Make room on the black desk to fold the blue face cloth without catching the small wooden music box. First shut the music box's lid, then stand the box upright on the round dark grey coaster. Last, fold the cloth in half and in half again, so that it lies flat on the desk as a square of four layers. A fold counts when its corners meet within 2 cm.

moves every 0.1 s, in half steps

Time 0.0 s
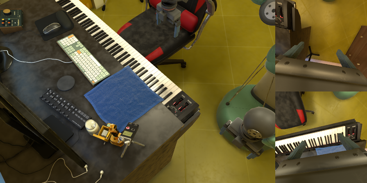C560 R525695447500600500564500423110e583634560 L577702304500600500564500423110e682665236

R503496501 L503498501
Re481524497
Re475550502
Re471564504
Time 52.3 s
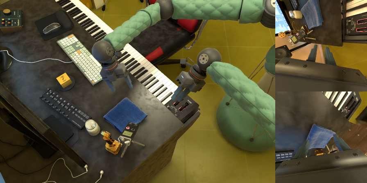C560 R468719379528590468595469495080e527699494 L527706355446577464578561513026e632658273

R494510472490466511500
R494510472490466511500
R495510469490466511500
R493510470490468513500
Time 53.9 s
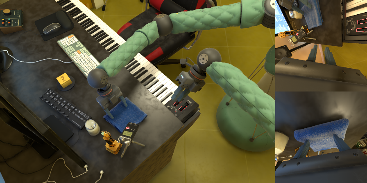C560 R462740359531590468573499568080e524709474 L527706355447577464579561513026e632658273

R495510504
R492500506
R491496509
R492496508
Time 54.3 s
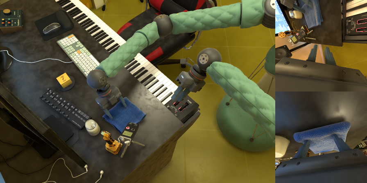C560 R460742360531590468573499568080e524710474 L527706355446577464578561513026e632658273

hold
R501494502
hold
hold
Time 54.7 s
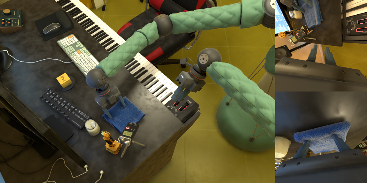C560 R459742361531590468573499568080e524709474 L527706355446577464578561513026e632658273

R499492503
R496488506
R493488510
R493492510
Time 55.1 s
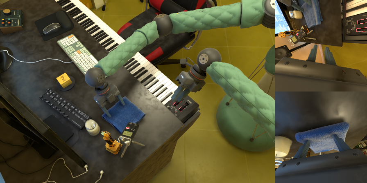C560 R458741362531590468573499568080e524709474 L527706355446577464578561513026e632658273

R491494510
R491494510e499496487
R491492510
R492488512
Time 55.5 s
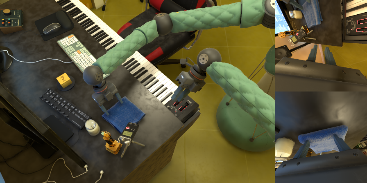C560 R455741364530590468573499568080e524707475 L527706355446577464579561513026e632658273

R491478510
R492464512
R497446523
R499430538
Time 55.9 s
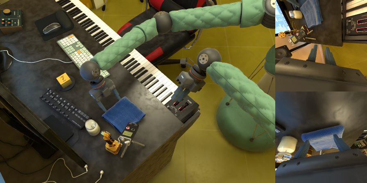C560 R453734368531590468573499568080e524705476 L527706355446577465579561513026e632658273

R499420553
R501418556
R501432548e501476517
R503456531e498480505
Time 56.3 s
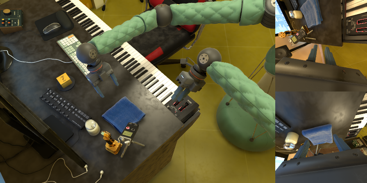C560 R453719379530590468573500568080e524699483 L527706355446577464578561513026e632658273

R502476514500500500500e499496494
Re498502486
hold
R504496500
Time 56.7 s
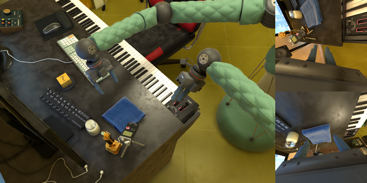C560 R453716380530590468573500568080e524697485 L527706355447577465579561513026e632658273

hold
hold
hold
R502496499
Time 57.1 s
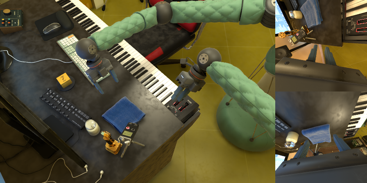C560 R453716381530590468573500568080e524697485 L527706355446577465578561513026e632658273

hold
hold
hold
hold
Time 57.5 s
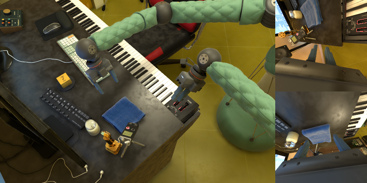C560 R453716381530590468573499568080e524697485 L527706355446577464578561513026e632658273

hold
hold
hold
hold
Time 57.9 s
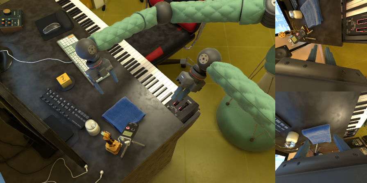C560 R453716381530590468573499568080e524697485 L527706355446577464578561513026e632658273

done
